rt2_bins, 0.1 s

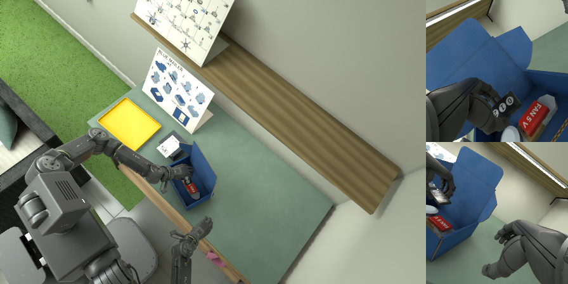R 447 -222 137, 33 19 -93, 94 1 34, 52, tips 12 7 105, 18 71 105, 3 71 105, -10 72 102, -23 74 92. L 535 2 118, 31 -11 -94, -88 34 -33, 31, tips 13 -17 104, 17 -60 105, 3 -60 106, -11 -60 102, -23 -56 92. Base. Camera 213 -323 1505, 36 25 -90, 76 -64 12

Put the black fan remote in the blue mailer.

0 128 128 128 128 128 128 92 128 128 128 128 128 128 128 128 128 128 128 128 128 128 128 129 124 120 131 138 134 204 128 128 128 128 128 128 128 128 128 128 128 128 128 128 128 128 128 128
